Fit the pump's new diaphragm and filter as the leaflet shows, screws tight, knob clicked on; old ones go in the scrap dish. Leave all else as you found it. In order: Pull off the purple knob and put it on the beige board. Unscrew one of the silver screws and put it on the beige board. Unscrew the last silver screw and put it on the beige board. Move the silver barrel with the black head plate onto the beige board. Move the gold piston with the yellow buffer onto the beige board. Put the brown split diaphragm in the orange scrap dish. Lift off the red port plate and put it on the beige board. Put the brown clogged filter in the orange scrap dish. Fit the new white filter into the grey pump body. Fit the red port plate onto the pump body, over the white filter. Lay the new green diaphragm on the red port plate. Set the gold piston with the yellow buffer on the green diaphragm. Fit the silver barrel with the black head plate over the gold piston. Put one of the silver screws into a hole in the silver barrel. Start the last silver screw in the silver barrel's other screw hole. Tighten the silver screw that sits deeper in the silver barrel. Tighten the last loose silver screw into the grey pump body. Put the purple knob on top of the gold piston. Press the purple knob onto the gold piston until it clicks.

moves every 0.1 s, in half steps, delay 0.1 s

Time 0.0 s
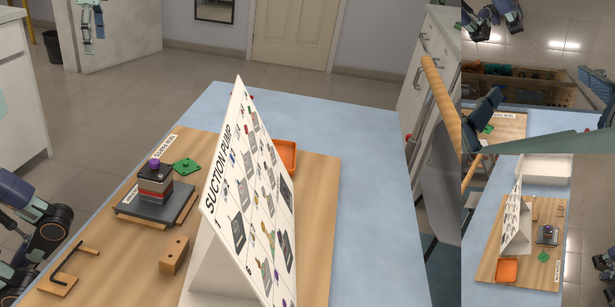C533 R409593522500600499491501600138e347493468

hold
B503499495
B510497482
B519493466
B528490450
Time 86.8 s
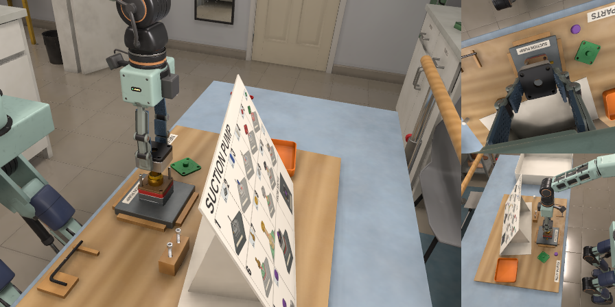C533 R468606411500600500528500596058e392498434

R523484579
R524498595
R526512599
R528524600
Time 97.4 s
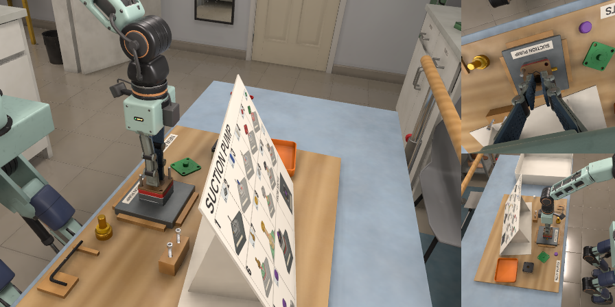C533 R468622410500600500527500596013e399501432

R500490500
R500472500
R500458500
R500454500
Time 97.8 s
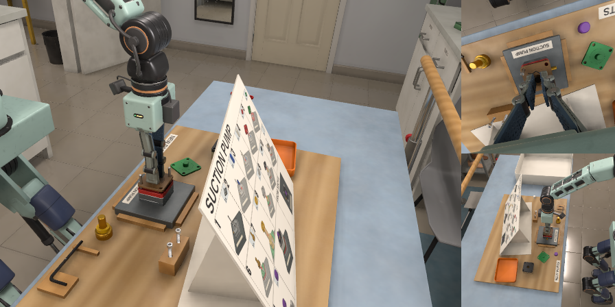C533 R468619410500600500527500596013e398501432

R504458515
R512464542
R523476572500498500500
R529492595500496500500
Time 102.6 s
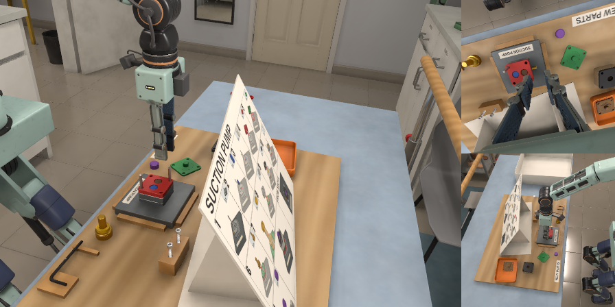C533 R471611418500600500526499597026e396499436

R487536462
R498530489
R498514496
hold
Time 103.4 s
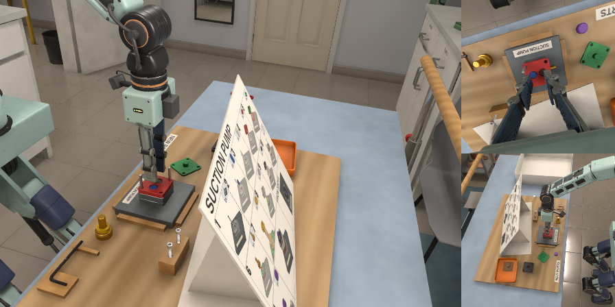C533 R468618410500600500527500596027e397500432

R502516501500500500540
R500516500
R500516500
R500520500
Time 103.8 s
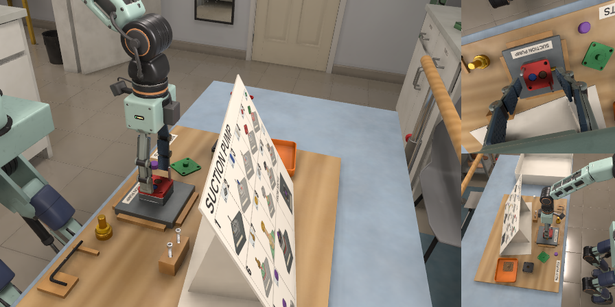C533 R468622410500600500527500596071e399501432

R500522500
R500516500
hold
hold
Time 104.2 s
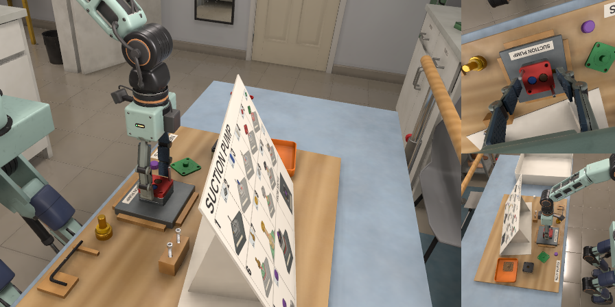C533 R468625410500600500527500596071e401502431

hold
R500500500500500500476
hold
hold
hold
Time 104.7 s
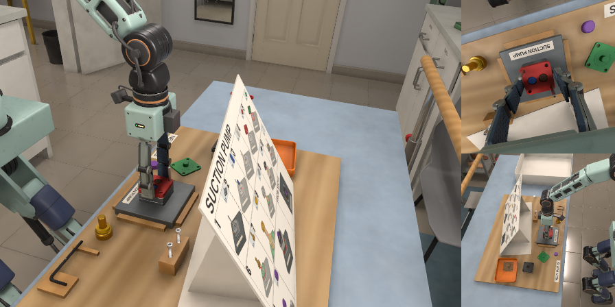C533 R468625410500600500527500596058e401502431

hold
hold
R500490500
R500472500
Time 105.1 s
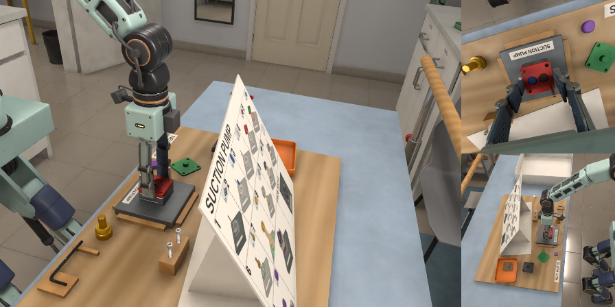C533 R468625410499600500527500596057e401502431

R500458500
R499454502
R499454497
R498450492
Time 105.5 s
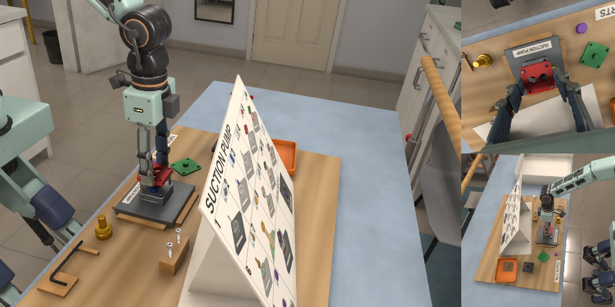C533 R468616410500600500527500596057e397500432

R494460467
R484482428
R478506402
R477524396
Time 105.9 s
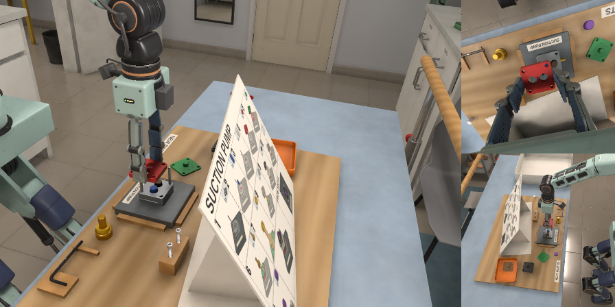C533 R465610399499600500527500596057e394499431

R480542403498500499500
R481562411
R483576430
R490584454
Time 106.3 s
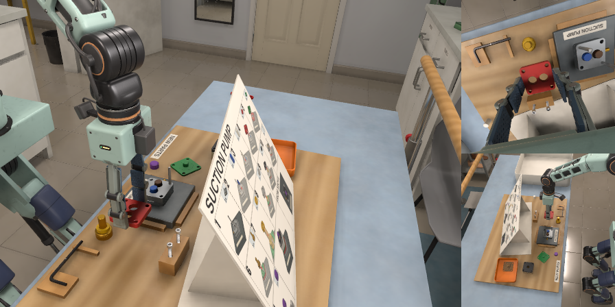C533 R461621379499600501527499596057e399503422

R494578477
R497560491
R498534499
hold
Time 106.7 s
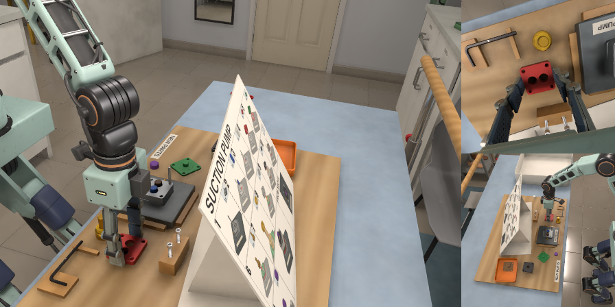C533 R460636374500600500527500596057e406509415

hold
R502506501500500500511
hold
hold
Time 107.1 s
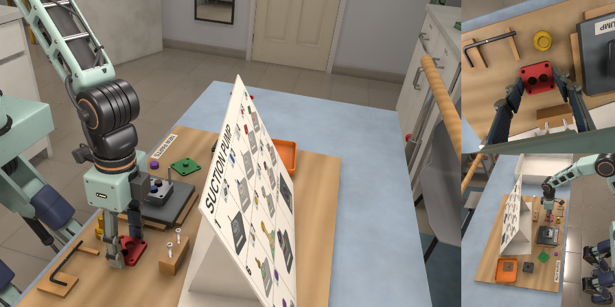C533 R460636374500600500527500596063e407510415

R499500502
R499496502
R500476500
R502450501
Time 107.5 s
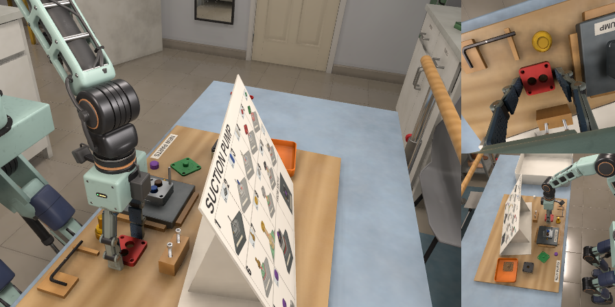C533 R460636375500600500527500596069e407509415

R503424507500496500500
R504414515500490500500
R508428530500478500500
R511450544500468500500
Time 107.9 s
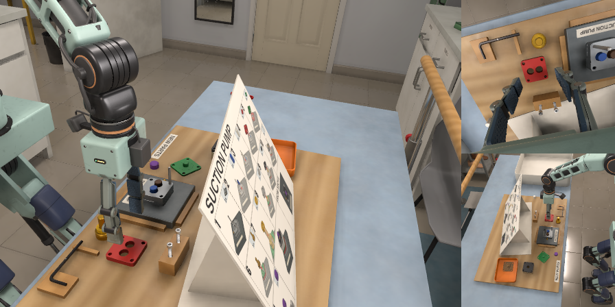C533 R461619377500600500522500598069e400504419

R512464550500464500500
R511470551502464501500
R513476551502464501500
R513484551500464500500
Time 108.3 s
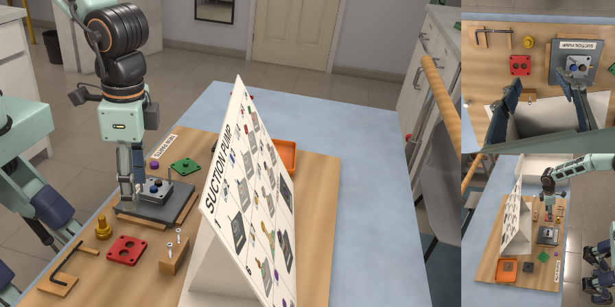C533 R463612388500600500495500600069e395501424

R512490550500464500500
R513492551500464500500
R512494550500466500500
R512492550500466500500
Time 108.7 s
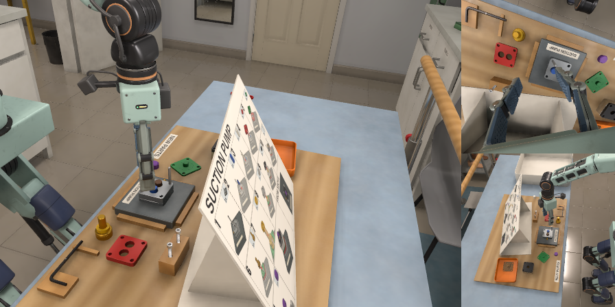C533 R466609399500600500468500595069e393499427

R512492550500464500500
R512496550502466501500
R511504544502470501500
R509512536501474498500
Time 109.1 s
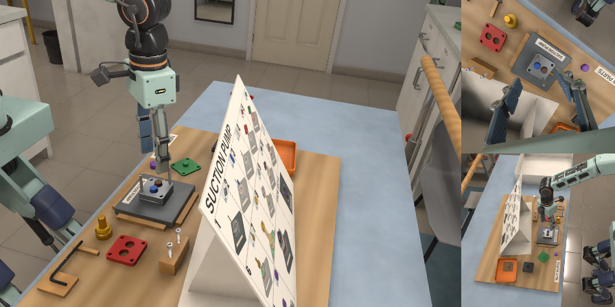C533 R468608409499600500445500583069e393499430

R507526522501484498500
R503534507
R500526500
R498510499500500500500
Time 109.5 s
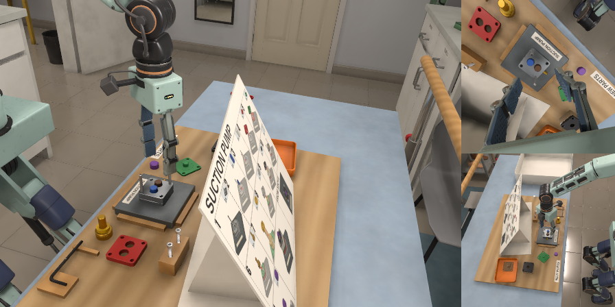C533 R470614413500600500437500577069e395500430

hold
hold
R500510500500500500460
R500520500500500500460
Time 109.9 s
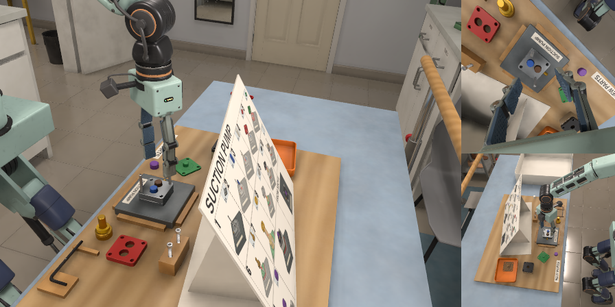C533 R470614413500600500437500577069e396500430

R500526500500500500460
R498524499500500500464
R497524501
R500526500
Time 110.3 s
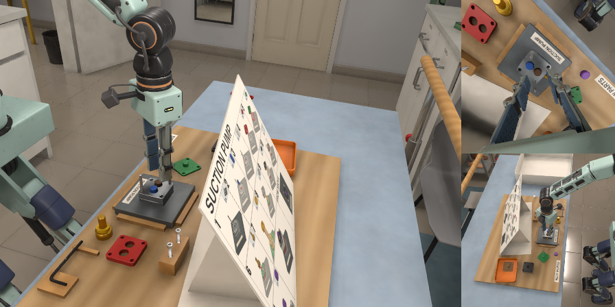C533 R469620413500600500436500577029e398501429

R500526500
R500522500
R500514500
hold
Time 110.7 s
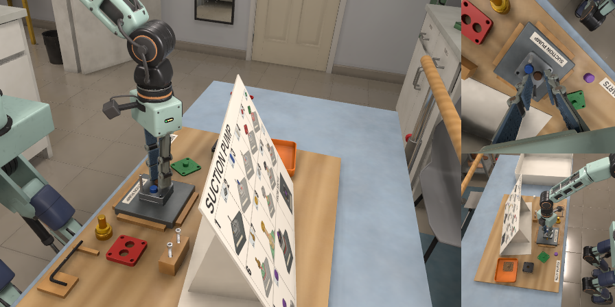C533 R469625413500600500436500577026e400502428

hold
hold
R500500500500500500482
hold
hold
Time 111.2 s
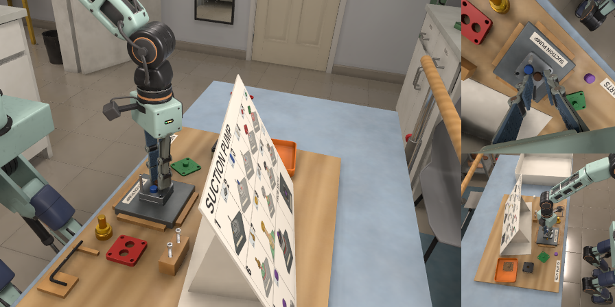C533 R469625413500600500436500577019e401503428

hold
hold
hold
R500496500
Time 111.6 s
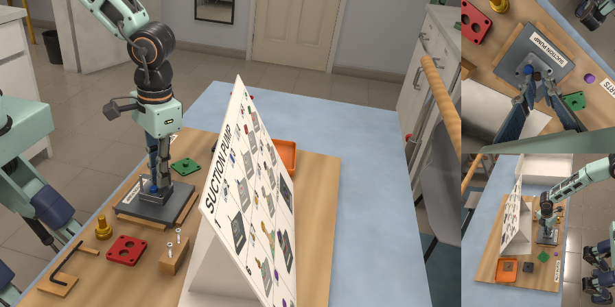C533 R469625413500600500436500577015e401503428

R500486500
R500476500
R500466500
R500458500
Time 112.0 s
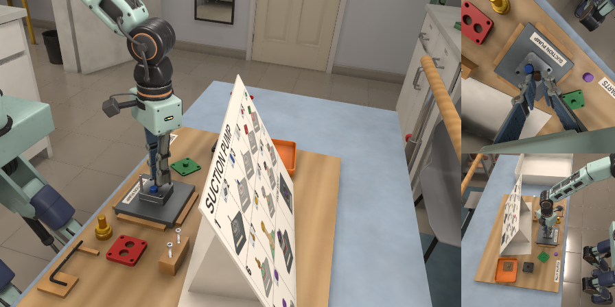C533 R469623413500600500436500577015e400502428

R500454500
R504450505
R509438516500498500500
R522446542500492500500
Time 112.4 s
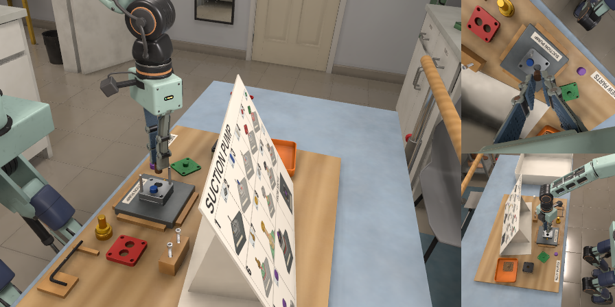C533 R470612414500600500436500577015e395500430

R537476572500488500500
R551504591501484503500
R555516596502482501500
R554520598501484498500
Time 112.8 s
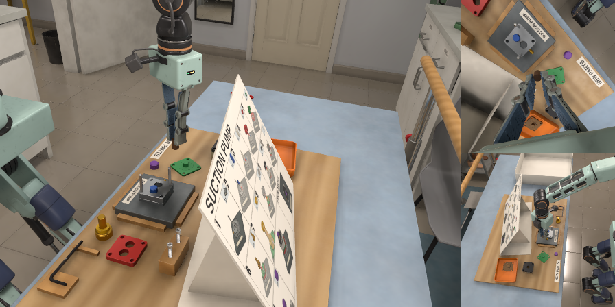C533 R479607430499600500429499570015e398500433

R550520596501484498500
R550520596501484498500
R551522591500484500500
R560522585501482498500
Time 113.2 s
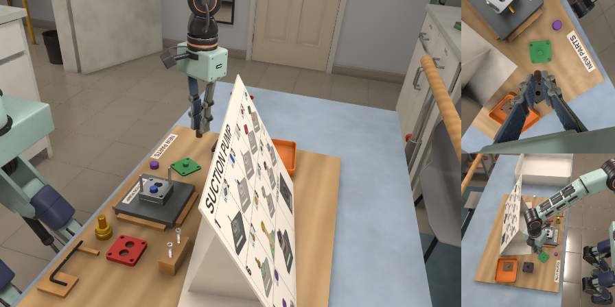C533 R490612451499600500421499561015e409506438

R575522574501482498500
R590522553501482498500
R602524529501482498500
R603522513501484498500
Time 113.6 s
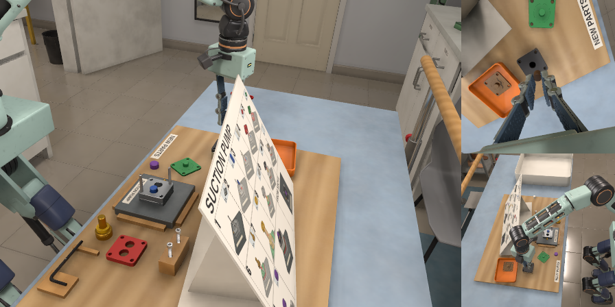C533 R507616465499600500413499550015e425518443

R599518505502486497500
R591522505501486496500
R575540504499488497500
R557556503499492497500
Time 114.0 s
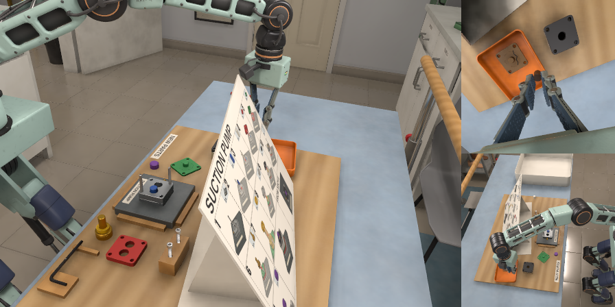C533 R528622467499600500409499540015e441541448

R532554500499496497500
R513540499
R503518499
hold
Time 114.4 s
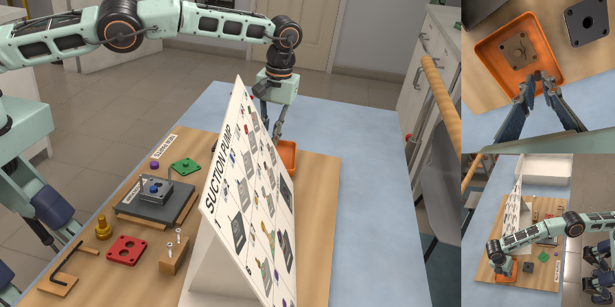C533 R533631467500600500407500538015e447557451

hold
R500506500500500500511
hold
hold
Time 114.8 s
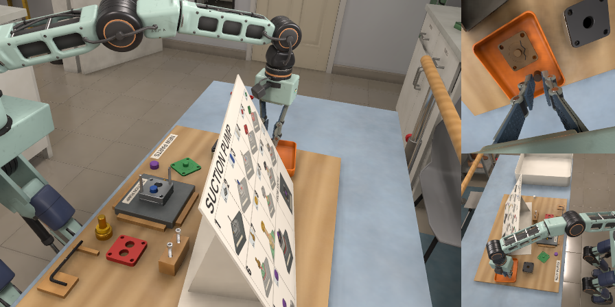C533 R533632467500600500407500538022e447557451

R501498498
R500494500
R496474499
R487456498500498500500
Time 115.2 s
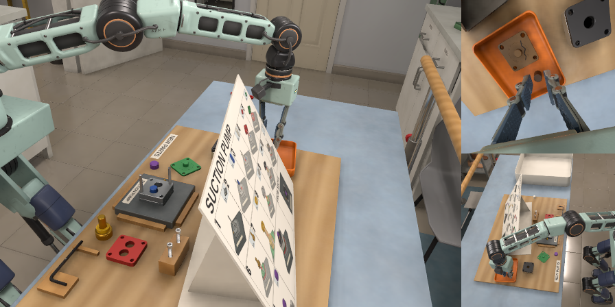C533 R533631467500600500407500538026e447557451

R463464497500496500500
R443482495500494500500
R431486494500494500500
R417484493502492501500
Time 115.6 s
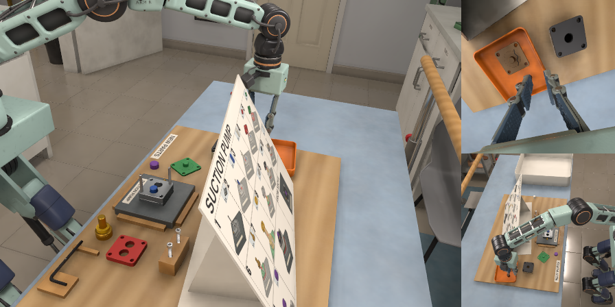C533 R524625466501600500406501535026e441541447

R398484493501490503500
R388480490499490502500
R387482487499490502500
R394482478501490503500
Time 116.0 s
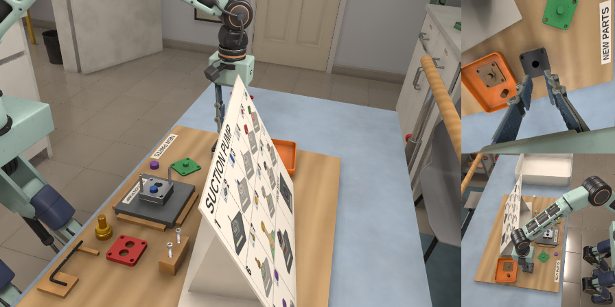C533 R503621464501600500404501528026e426520442

R401480463501488503500
R430480437501488503500
R458482410499488504500
R478482395499488504500
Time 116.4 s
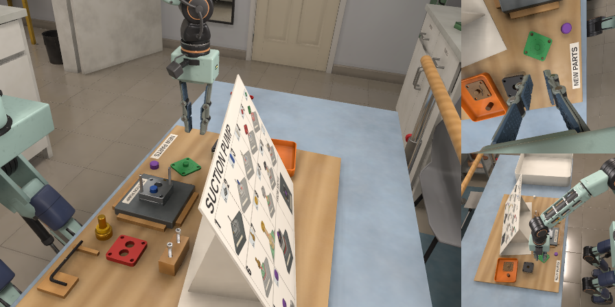C533 R485616453501600500402501520026e409506437

R488482392499490502500
R489482390500490500500
R490484388499490502500
R492490389499490502500
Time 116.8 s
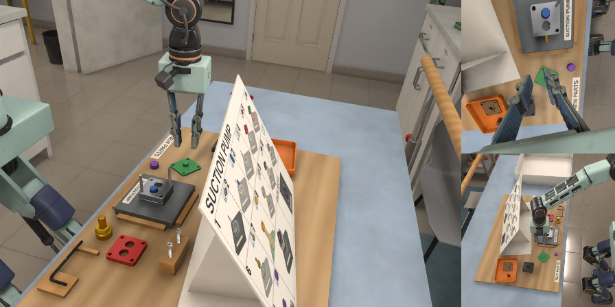C533 R481612429500600500401500511026e403503429

R492496392500490500500
R490498391498490499500
R488500387498488499500e499506470
R489504390500488500500e504510466
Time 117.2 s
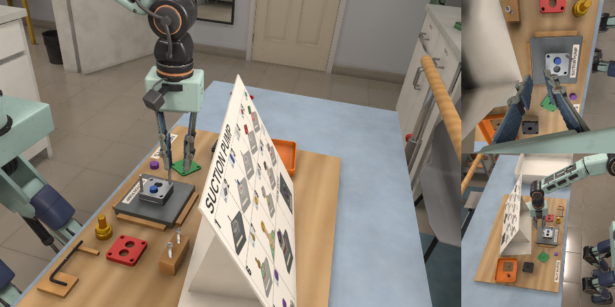C533 R479611405500600500400500504026e401504421

R490510391497490501500e506516460
R490516391497492501500
R489518393498492499500
R490518391
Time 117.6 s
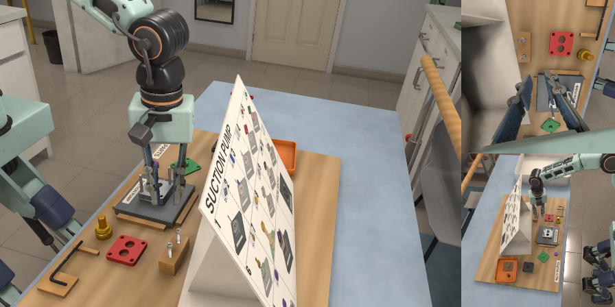C533 R477614382500600500400500496026e402508413

R490520391
R490522391
R492520392
R501520393
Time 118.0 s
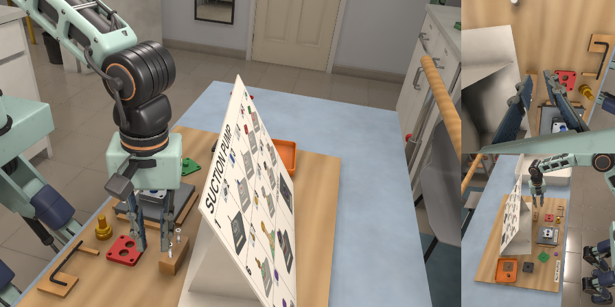C533 R475618358500600500400500495026e404515401

R514520393
R520522394
R520520397
R515516418
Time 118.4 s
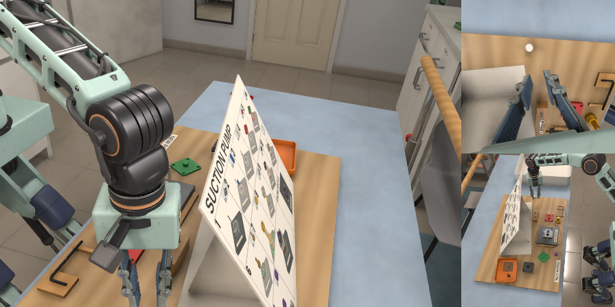C533 R477622335499600501400499495026e410529389

R511512442
R509504470
hold
R503498499
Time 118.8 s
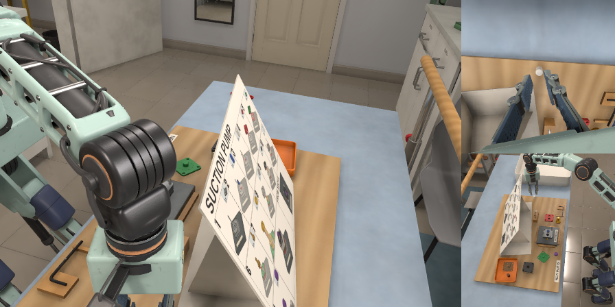C533 R479625324499600500400499495026e414543382

hold
R500500500
hold
R500502500
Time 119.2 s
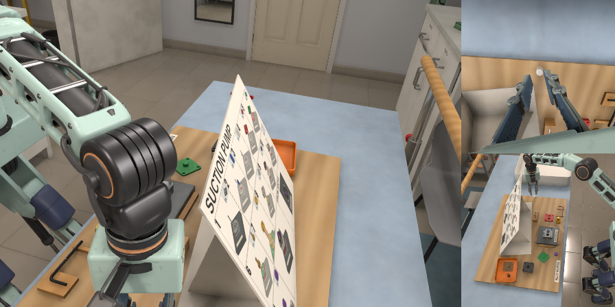C533 R479624324500600500400500495026e414542382

R496516502
R492532504
R493534503
R497530501
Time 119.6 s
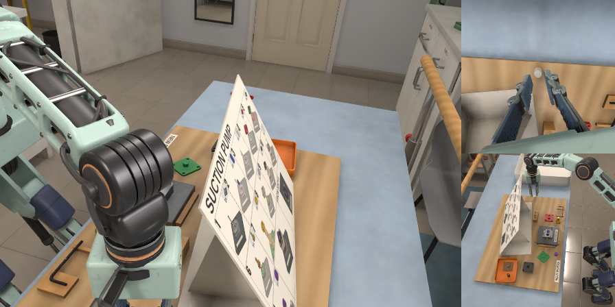C533 R478629325500600500400500495026e414542382

R499520502
hold
hold
hold
R500500500500500500482
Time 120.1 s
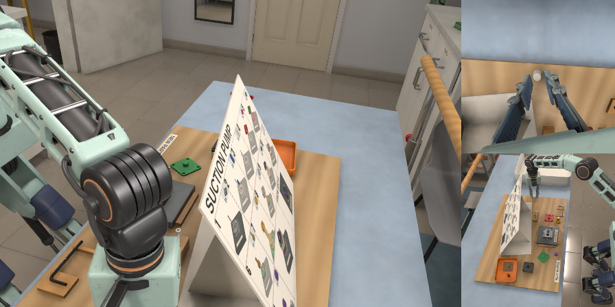C533 R478632325500600500400500495026e414542381

hold
hold
hold
hold
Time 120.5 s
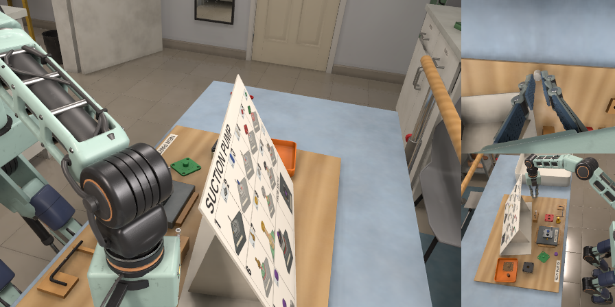C533 R478632325500600500400500495015e414542381

hold
R500496500
R500476500
R499450504
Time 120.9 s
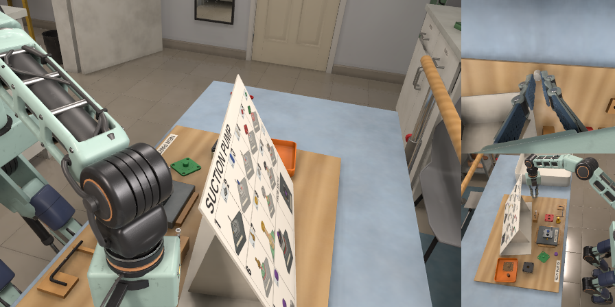C533 R478632325500600500400500495014e414542381

R496440534
R494444569
R491456594
R490466605
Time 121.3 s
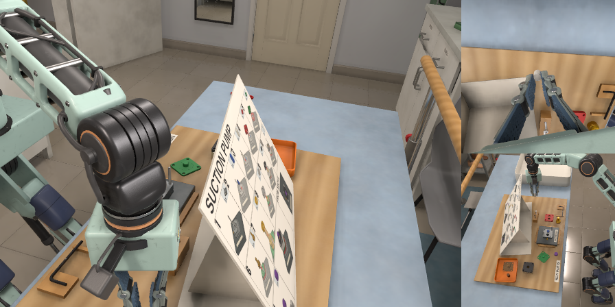C533 R477621332500600499400500495014e411532386

R489472607502502501500
R489474607502508501500
R490478598503520502500
R493482588503532502500
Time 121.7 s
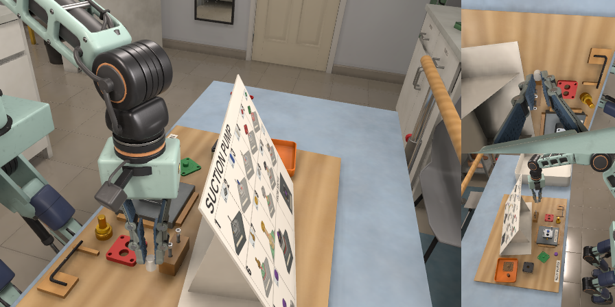C533 R475614355500600499400500498015e404516400

R493484580502538501500
R493484580502538501500
R492482582502538501500
R492484582502538501500
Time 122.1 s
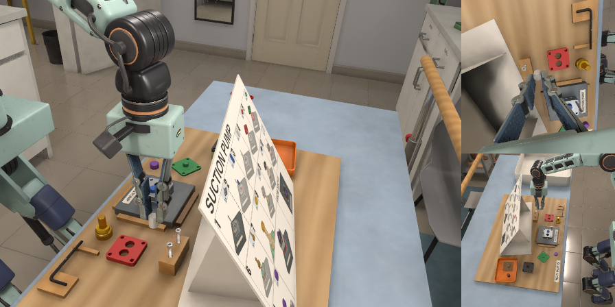C533 R474610373500600499403500524015e401508411

R491486579502538501500
R492488582502538501500
R492490582502538501500
R493494580502538501500
